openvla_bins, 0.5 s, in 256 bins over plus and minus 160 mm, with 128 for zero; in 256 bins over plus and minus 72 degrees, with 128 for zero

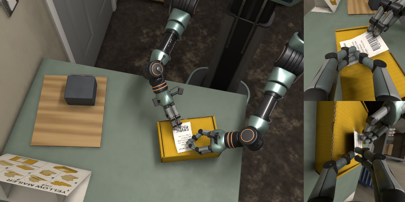R 93 95 1257, 38 91 16, 25 7 -97, 0, tips 0 -7 145, 12 8 147, -12 7 146. L 155 162 1238, -81 13 57, 17 -88 44, 0, tips 0 7 144, 12 -3 146, -12 -1 143. Base. Camera 1278, 1 -44 -90

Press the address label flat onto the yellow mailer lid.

134 124 130 128 133 137 0 128 128 128 128 128 128 128 128 128 128 128 128 128 128 128 0 128 128 128 128 128 128 128 128 128 128 128 128
